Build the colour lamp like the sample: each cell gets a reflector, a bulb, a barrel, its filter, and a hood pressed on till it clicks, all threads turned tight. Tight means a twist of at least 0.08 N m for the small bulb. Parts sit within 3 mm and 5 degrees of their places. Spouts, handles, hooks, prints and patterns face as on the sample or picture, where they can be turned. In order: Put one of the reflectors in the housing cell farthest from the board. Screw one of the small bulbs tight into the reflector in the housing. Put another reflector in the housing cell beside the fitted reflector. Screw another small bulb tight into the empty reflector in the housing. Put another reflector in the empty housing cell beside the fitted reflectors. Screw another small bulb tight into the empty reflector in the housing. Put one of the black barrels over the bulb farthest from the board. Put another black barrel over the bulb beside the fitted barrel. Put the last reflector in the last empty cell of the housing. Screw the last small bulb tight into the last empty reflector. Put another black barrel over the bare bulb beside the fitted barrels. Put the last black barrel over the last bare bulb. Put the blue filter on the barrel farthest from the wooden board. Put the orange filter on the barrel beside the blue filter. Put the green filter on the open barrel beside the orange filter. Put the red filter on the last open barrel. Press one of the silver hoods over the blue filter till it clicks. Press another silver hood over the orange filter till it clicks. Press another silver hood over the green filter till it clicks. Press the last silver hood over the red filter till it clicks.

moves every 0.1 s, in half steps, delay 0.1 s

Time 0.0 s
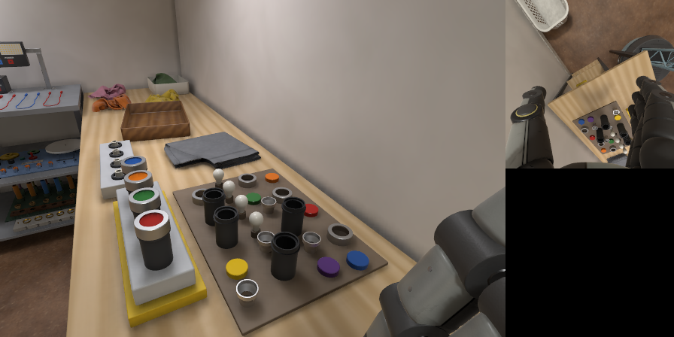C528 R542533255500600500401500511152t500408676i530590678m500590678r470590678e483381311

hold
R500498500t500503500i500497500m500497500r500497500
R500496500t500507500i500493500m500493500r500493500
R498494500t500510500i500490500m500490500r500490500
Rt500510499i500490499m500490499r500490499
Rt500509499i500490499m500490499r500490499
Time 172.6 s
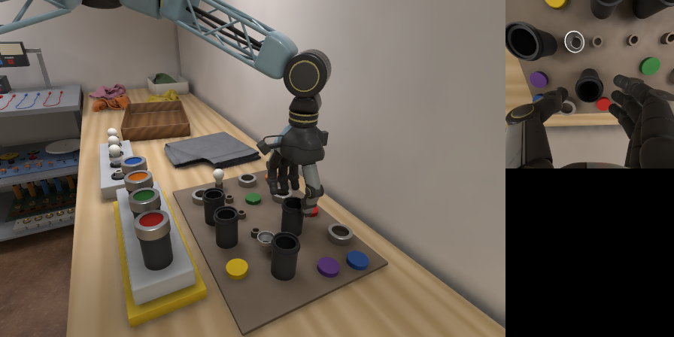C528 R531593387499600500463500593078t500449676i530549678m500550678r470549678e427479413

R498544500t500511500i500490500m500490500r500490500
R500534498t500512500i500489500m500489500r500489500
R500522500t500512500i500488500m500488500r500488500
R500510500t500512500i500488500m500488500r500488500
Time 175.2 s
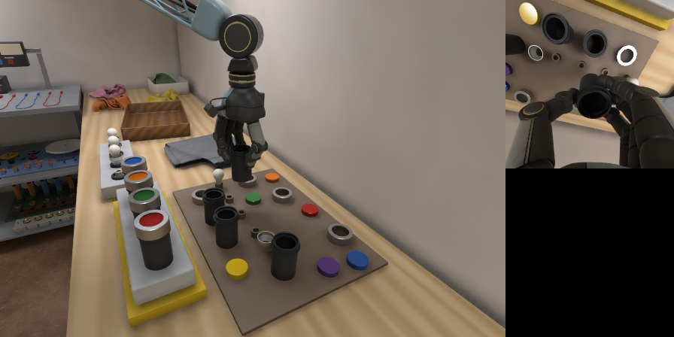C528 R496577410500600501432499573045t500471674i530521676m500539678r470523676e391460418

R386486579502466502500
R386488579502466502500
R386494579500466502500
R386494581500464502500
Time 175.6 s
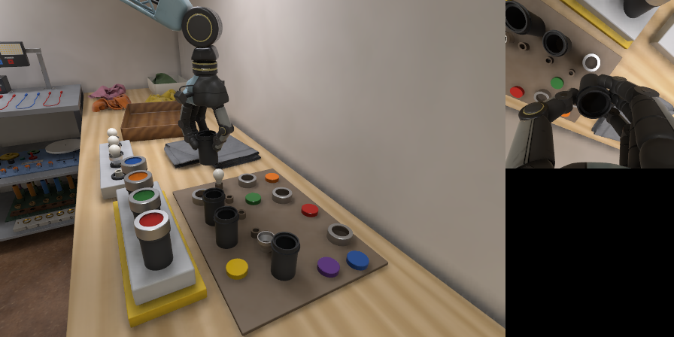C528 R473574427498600501416498554045t500471674i530521676m500539678r470523676e370454416

R386494581500464502500
R386494581502466502500
R386492579502466502500
R386492579502464502500
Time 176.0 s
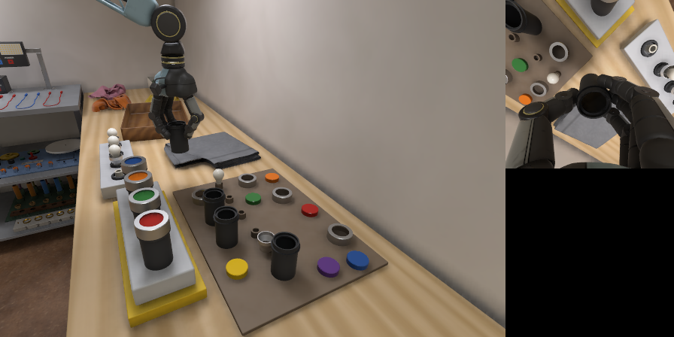C528 R449573443498600501405497531045t500471674i530521676m500539678r470523676e352451413

R386494581500464502500
R386494581500466502500t500529489m500467491
R386494579500466502500
R386492579502466502500
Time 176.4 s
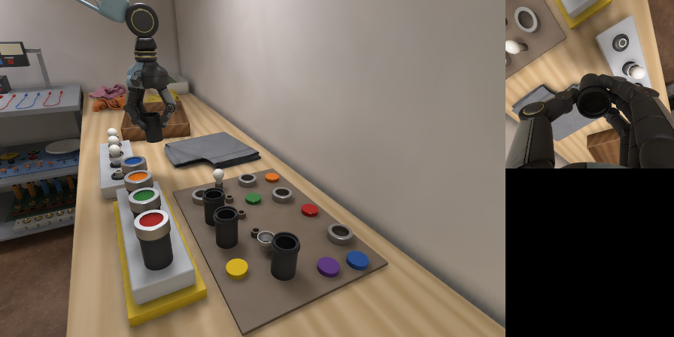C528 R425571460497600500400497506045t500471674i530521676m500539678r470523676e338450408

R386494579502464502500
R386494581502464502500
R386496579500466502500
R390496577500468502500
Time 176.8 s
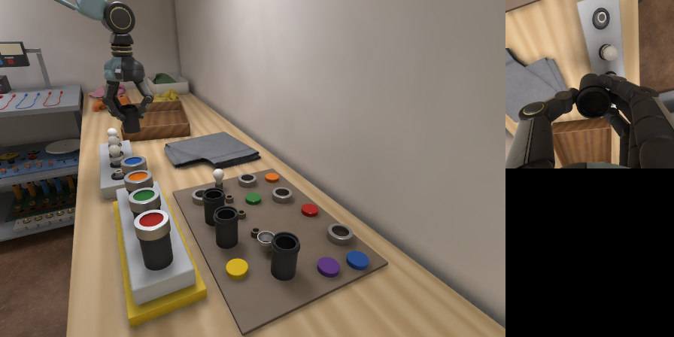C528 R402570476496600499402496481045t500470675i530520675m500539678r470522676e328452406

R400500569502470502500
R418504558502474502500
R444508540502482502500
R465510524502490502500
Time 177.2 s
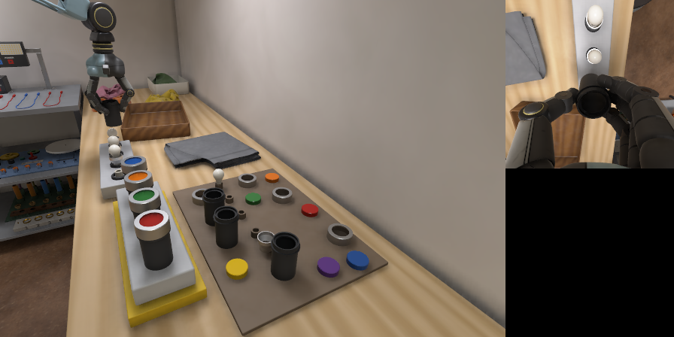C528 R381570491496600497408495461045t500470675i530520675m500539678r470522676e322456406

R486508510
hold
hold
hold
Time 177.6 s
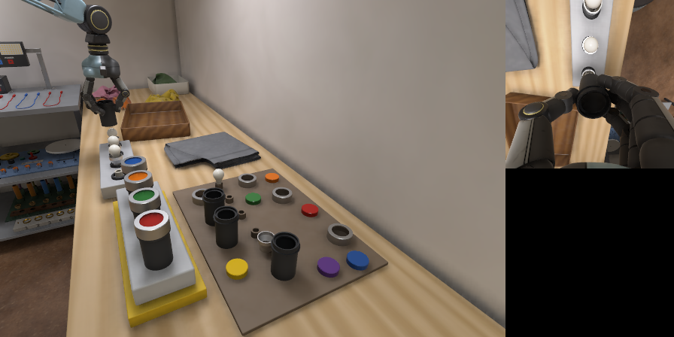C528 R377571494495600498410494457045t500470675i530520675m500539678r470522676e322458406

R500500500500498500500
hold
hold
hold
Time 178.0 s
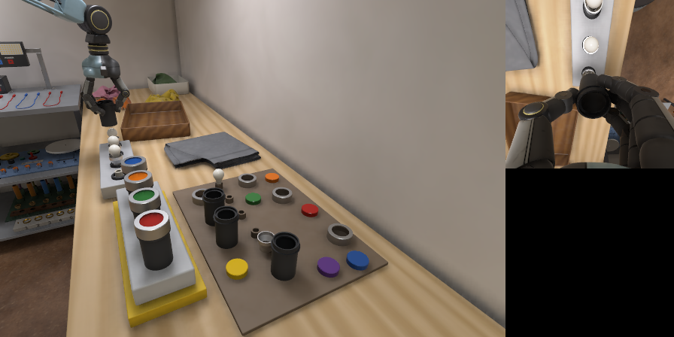C528 R377572494495600498411494456045t500470675i530520675m500539678r470522676e322458406

R502508500
R502520500
R502536500500500498500
R502546500
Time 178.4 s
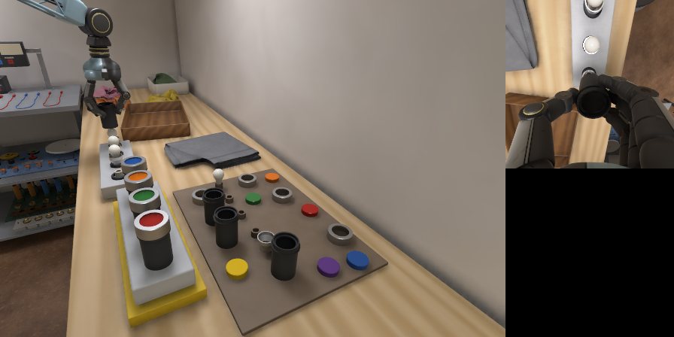C528 R377574494495600498410494456045t500470675i530520675m500539678r470522676e322459407

R500552500
R500552500
R500546500
R500540498
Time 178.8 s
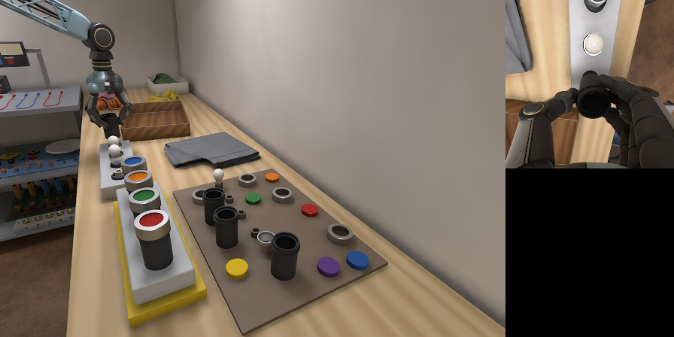C528 R377585494496600498410495456045t500470675i530520675m500539678r470522676e321464409

R502534498
R502526500
R500520500
R500518500
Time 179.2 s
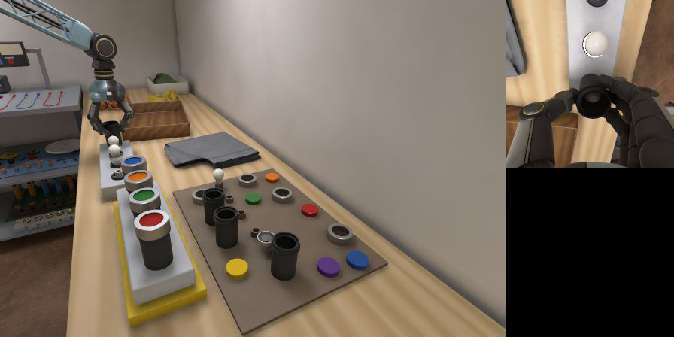C528 R377591494496600498410495456045t500470675i530520675m500539678r470522676e322468411

R500518500
R500520498
hold
R500514498
